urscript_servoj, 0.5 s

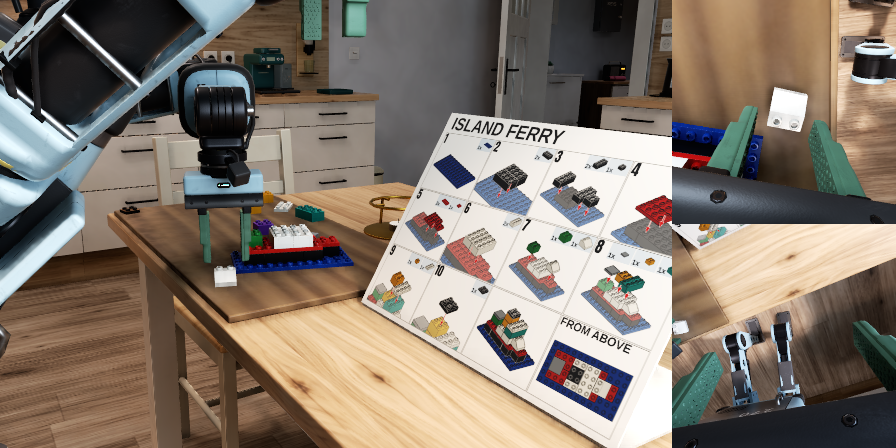R joints 167 39 -85 97 128 -115 68, 419 -199 371, 0 0 -100, 0 -100 0, 110. L joints 134 34 -95 133 95 -85 -2, 366 107 59, 0 0 -100, -99 17 0, 44. Torso joints 263. Base. Camera 190 -823 341, 34 91 -25, 94 -35 0
servoj([2.9119, 0.6877, -1.4776, 1.6877, 2.2378, -2.0067, 1.1811]) # right
rq_move(0) # right
servoj([2.3465, 0.6008, -1.6570, 2.3127, 1.6624, -1.4834, -0.0367]) # left
rq_move(152) # left
set_torso([0.263])
set_base([0.000, 0.000, 0.0000])

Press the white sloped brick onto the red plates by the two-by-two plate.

servoj([2.2979, 0.5955, -1.6960, 2.3224, 1.5866, -1.4606, -0.0103]) # left
